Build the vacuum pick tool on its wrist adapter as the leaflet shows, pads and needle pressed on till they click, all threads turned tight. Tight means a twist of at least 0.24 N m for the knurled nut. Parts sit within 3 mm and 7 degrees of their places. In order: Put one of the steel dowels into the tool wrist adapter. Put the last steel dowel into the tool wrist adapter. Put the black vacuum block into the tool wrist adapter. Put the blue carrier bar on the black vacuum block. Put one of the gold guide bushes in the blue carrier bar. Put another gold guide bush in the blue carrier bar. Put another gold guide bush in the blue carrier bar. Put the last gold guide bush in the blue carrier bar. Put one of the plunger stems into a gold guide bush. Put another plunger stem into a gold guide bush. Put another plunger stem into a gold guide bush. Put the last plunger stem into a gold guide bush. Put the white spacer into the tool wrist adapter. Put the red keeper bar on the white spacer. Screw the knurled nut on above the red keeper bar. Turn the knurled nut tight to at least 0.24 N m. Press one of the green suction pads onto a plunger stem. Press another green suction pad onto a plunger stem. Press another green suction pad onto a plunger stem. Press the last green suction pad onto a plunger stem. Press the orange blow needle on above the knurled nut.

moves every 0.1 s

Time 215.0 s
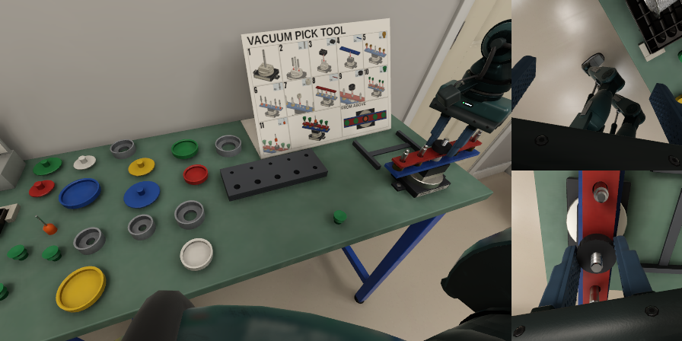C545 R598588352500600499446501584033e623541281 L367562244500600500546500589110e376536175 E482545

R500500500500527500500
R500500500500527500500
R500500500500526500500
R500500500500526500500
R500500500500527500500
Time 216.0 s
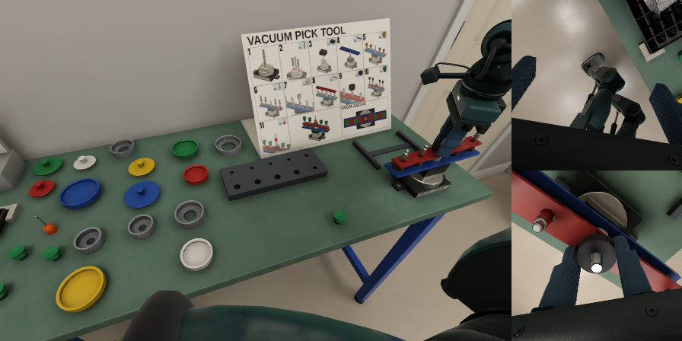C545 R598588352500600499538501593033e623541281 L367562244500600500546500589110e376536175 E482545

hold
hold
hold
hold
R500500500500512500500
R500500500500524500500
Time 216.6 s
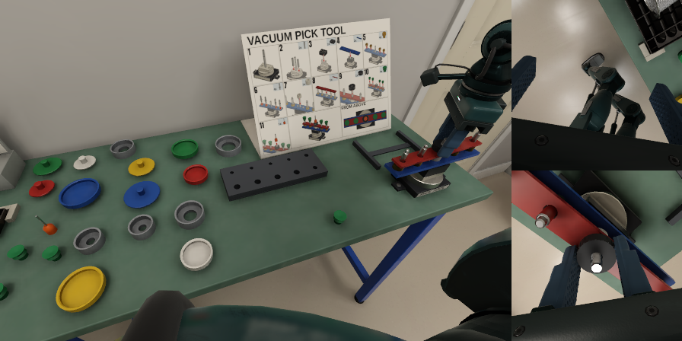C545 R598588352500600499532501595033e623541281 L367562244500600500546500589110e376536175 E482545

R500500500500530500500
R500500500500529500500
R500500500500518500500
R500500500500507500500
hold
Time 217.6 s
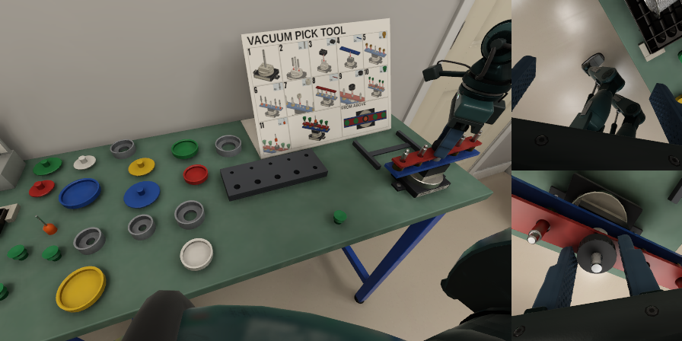C545 R598588352500600499548501588041e623541281 L367562244500600500546500589110e376536175 E482545

R500500500500459500500
R500500500500459500500
R500500500500459500500
R500500500500462500500
R500500500500476500500
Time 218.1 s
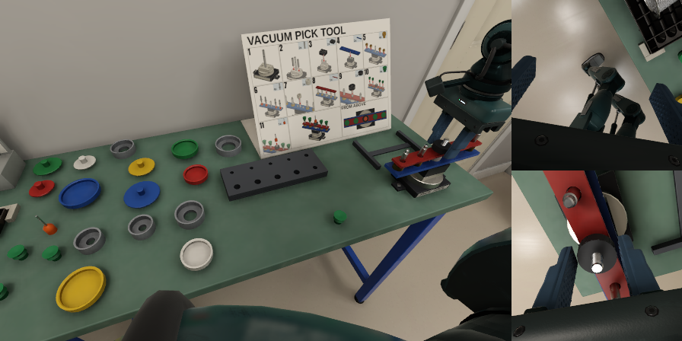C545 R598588352500600499481501598041e623541281 L367562244500600500546500589110e376536175 E482545

hold
hold
hold
R500500500500501500460
R500500500500503500500
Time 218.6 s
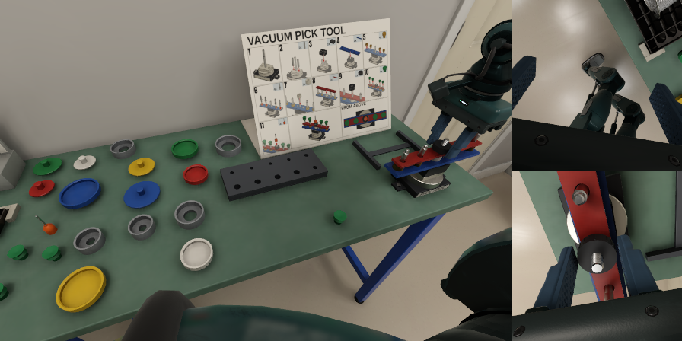C545 R598588352500600499468501595035e623541281 L367562244500600500546500589110e376536175 E482545

R500500500500512500500
R500500500500521500500
R500500500500525500500
R500500500500525500500
R500500500500516500500
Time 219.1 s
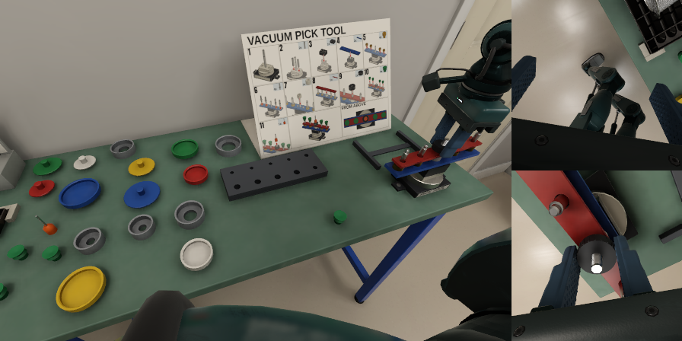C545 R598588352500600499505501600033e623541281 L367562244500600500546500589110e376536175 E482545

hold
hold
R500500500500501500510
R500500500500501500508
hold
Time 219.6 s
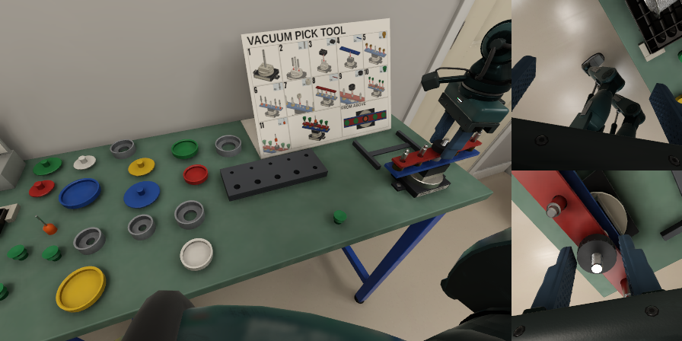C545 R598588352500600499506501600042e623541281 L367562244500600500546500589110e376536175 E482545

hold
R500500500500499500500
R500500500500494500500
R500500500500487500500
R500499500500473500500
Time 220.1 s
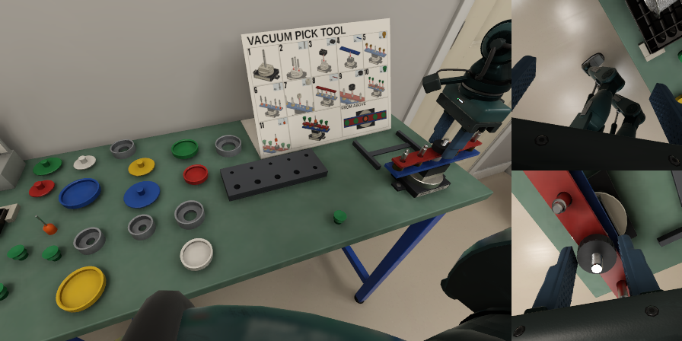C545 R598588352500600499496501600041e623541281 L367562244500600500546500589110e376536175 E482545

R500498500500459500500
R500498500500453500500
R500498500500452500500
R500498500499453500500
R500498500499453500500
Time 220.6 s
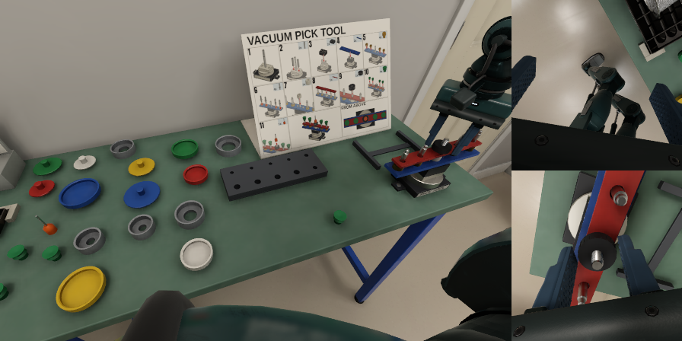C545 R598587352500600499423501564041e622542282 L367562244500600500546500589110e376536175 E482545

R500498500500452500500
R501498500500452500500
R501499500500452500500
R500499500500452500500
R500498500499453500500
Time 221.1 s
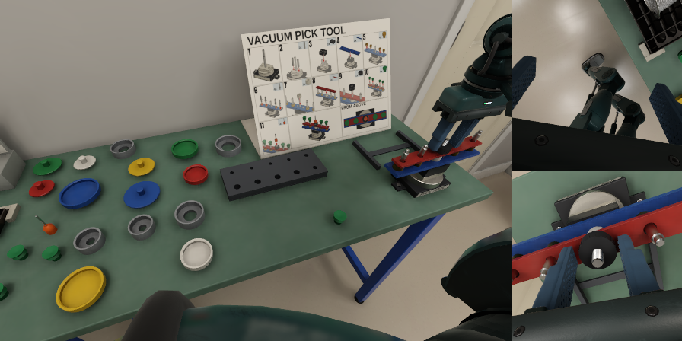C545 R598586352501600499405501469041e622542282 L367562244500600500546500589110e376536175 E482545

R500498500499453500500
R500498500500452500500
R500497500500455500500
R500495499500473500500
R499491499500490500500
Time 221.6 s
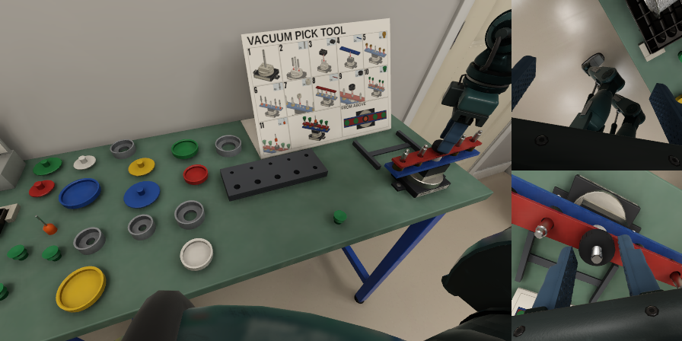C545 R598585352501600499446500416041e622542282 L367562244500600500546500589110e376536175 E482545

R493483496500496500500
R485479493500494500500
R474482488500489500500
R465489483500485501500
R461496481500483501500
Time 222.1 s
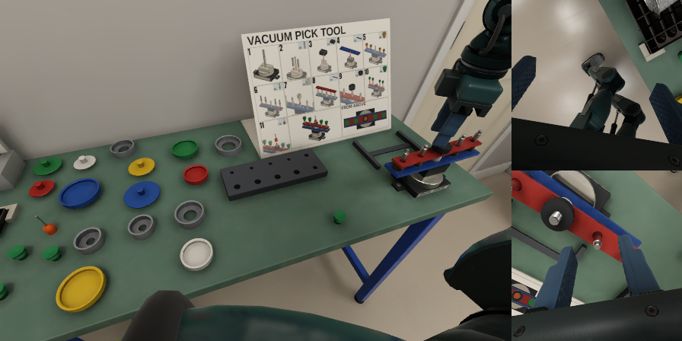C545 R585576345501600500464500407041e621543284 L367562244500600500546500589110e376536175 E482545

R460500480499482500500
R460502480499482500500
R461504480500483501500e493506511
R461506480500483501500e493504511
R461507481499483501500e490506515
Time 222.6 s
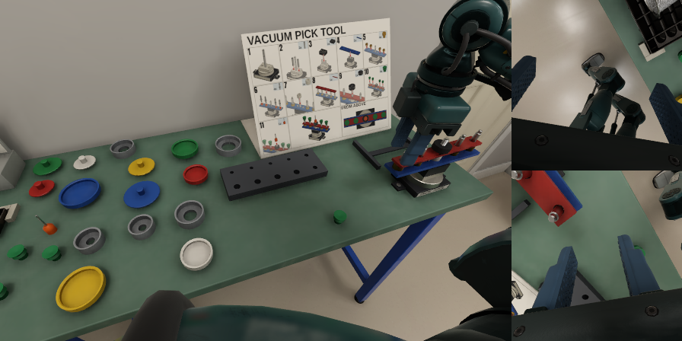C545 R563578334501600500498500400041e618547289 L367562244500600500546500589110e376536175 E482545

R460512481499482501500e488507517
R461517481500483500500e489506516
R463525482500484500500e487509516
R468532485500486501500
R478535490499490501500
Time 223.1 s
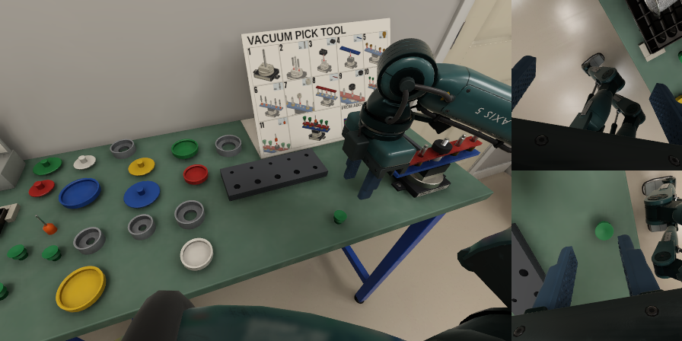C545 R544590325501600500527499404041e612553297 L367562244500600500546500589110e376536175 E482545

R488534494499494501500
R494526497
R498516499
R500507500
hold
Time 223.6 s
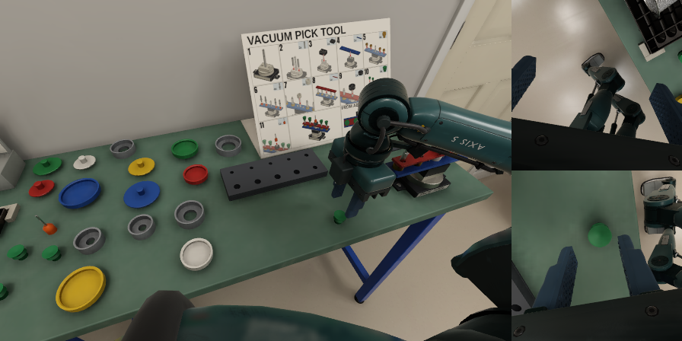C545 R542600324500600499531499405041e611557297 L367562244500600500546500589110e376536175 E482545

R500500500
hold
R500501500
R500506499500499499500
R501512498
R500521498
R500526499
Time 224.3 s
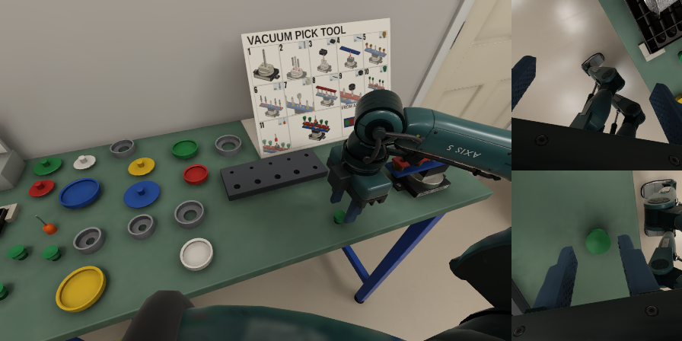C545 R542606323501600499531499405041e611558296 L367562244500600500546500589110e376536175 E482545

R500522500
R500514500
R500506500
R500502500
hold
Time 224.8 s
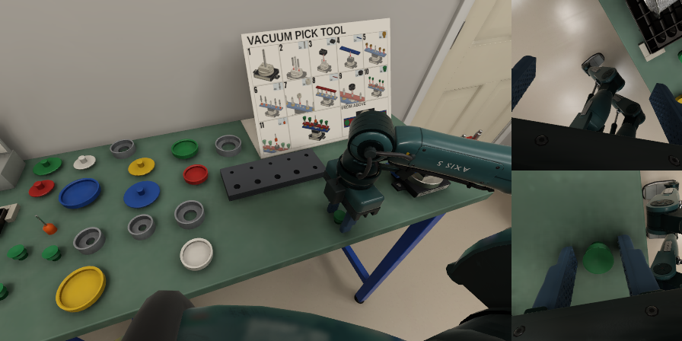C545 R542613323501600499531499405041e611560295 L367562244500600500546500589110e376536175 E482545

hold
R500499500501500500460
R500499499
R500499499
R500499500
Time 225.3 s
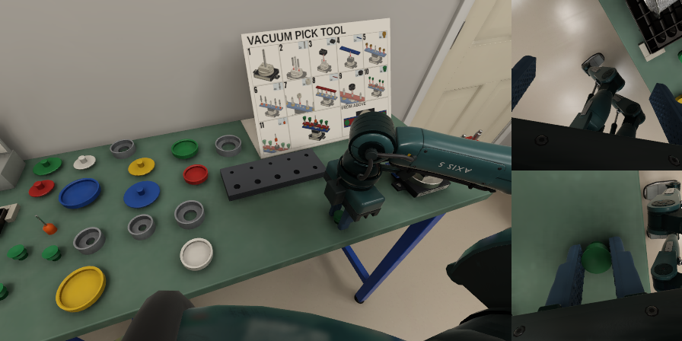C545 R542613323501600500531500405025e611560295 L367562244500600500546500589110e376536175 E482545

R500495500
R500489500
R502478501
R504468501
R509460503
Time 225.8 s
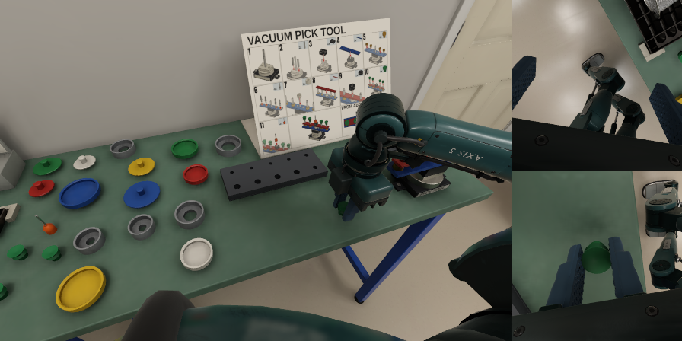C545 R543603323501600500531500405024e612557296 L367562244500600500546500589110e376536175 E482545

R515456506
R523458510
R530463514
R535470517
R539477518
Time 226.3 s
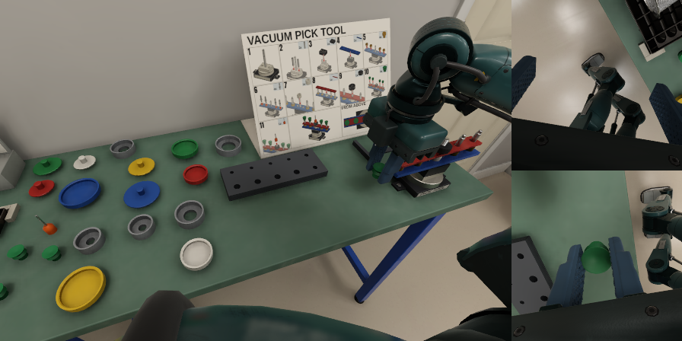C545 R556582329501600500531500405024e617546291 L367562244500600500546500589110e376536175 E482545

R543482519500499500500
R545487520
R545492521
R545495522
R546497522
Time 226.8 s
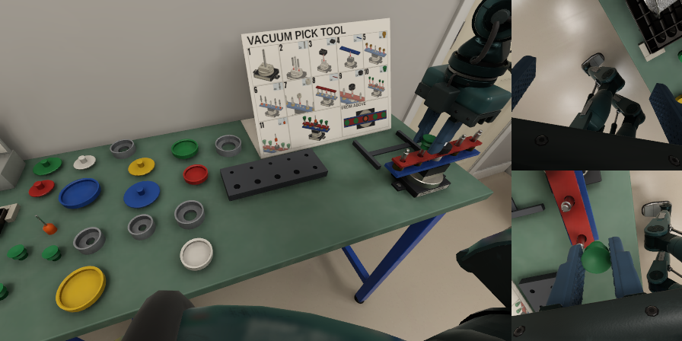C545 R578576339500600499532499405024e623539281 L367562244500600500546500589110e376536175 E482545

R546498521
R546498521
R546498522
R546499522
R545500522
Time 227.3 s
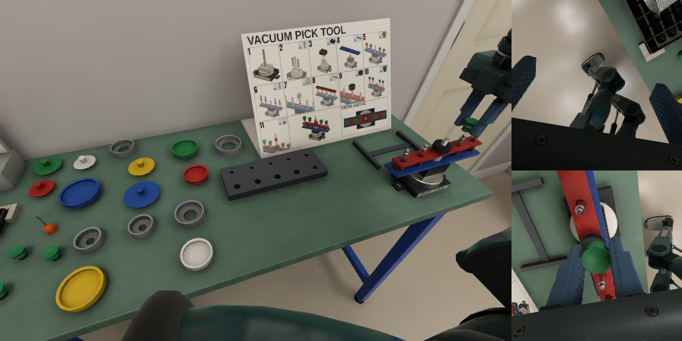C545 R606574353500600499532499405024e622539282 L367562244500600500546500589110e376536175 E482545

R540503519
R533506516
R521508510
R510508506
R503505503
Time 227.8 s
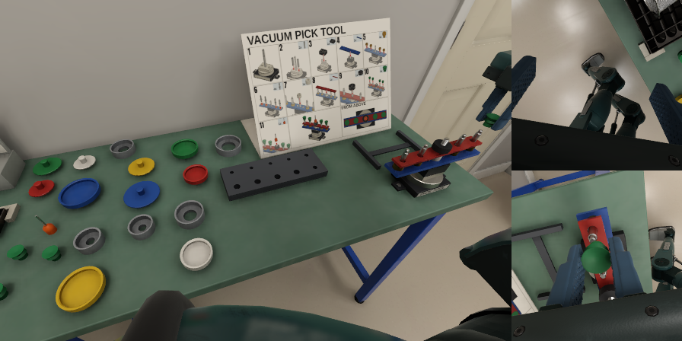C545 R621577359501600499532499405024e620543287 L367562244500600500546500589110e376536175 E482545

R500502501
hold
hold
hold
R499502501501500501500
R498504503501499501500
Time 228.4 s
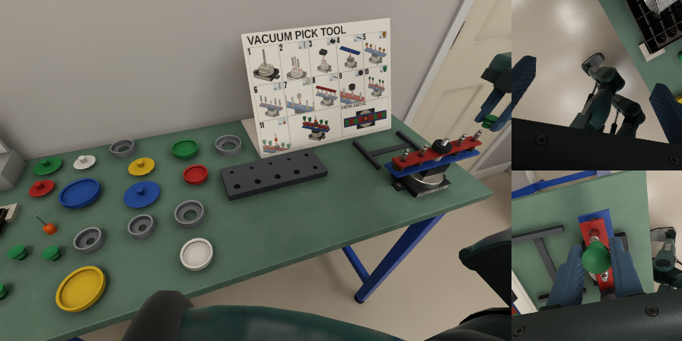C545 R621578360500600500532500405024e620543287 L367562244500600500546500589110e376536175 E482545

R498504502
R498505501
R500505500
R500505500
R500506500
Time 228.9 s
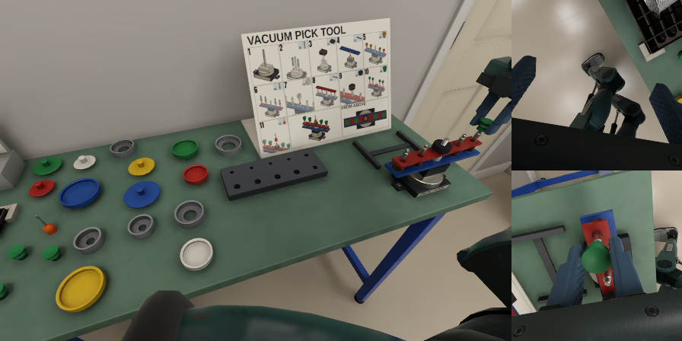C545 R621581360500600500533500406024e620543287 L367562244500600500546500589110e376536175 E482545

R500506500
R500506500
R500507500
R499508501
R499509501
